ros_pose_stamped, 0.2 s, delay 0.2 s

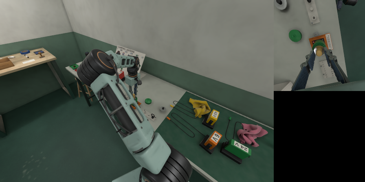R 569 -103 118, 1 -1 -100, -45 89 -1, 34. Base. Camera -2 103 691, 69 -28 -66, -38 -92 0
pose: {position: {x: 0.5688, y: -0.1028, z: 0.1183}, orientation: {x: -0.231, y: 0.973, z: -0.005, w: 0.003}}
gripper: {position: 0.0340}
base: {forward: 0.0000, left: 0.0000, turn_left: 0.000}

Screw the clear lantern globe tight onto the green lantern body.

pose: {position: {x: 0.5688, y: -0.1028, z: 0.1320}, orientation: {x: -0.250, y: 0.968, z: -0.005, w: 0.003}}
gripper: {position: 0.0739}
base: {forward: 0.0000, left: 0.0001, turn_left: 0.000}
